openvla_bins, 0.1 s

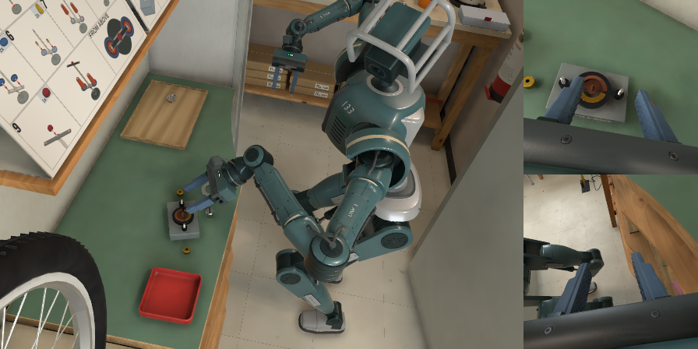R 71 -288 1567, -22 96 -16, -98 -22 4, 50. L -184 61 1221, -84 47 26, -19 -72 66, 63. Base. Camera 1009, 11 -69 -72

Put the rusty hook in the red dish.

128 128 128 128 128 128 115 126 131 124 128 128 128 111 128 128 128
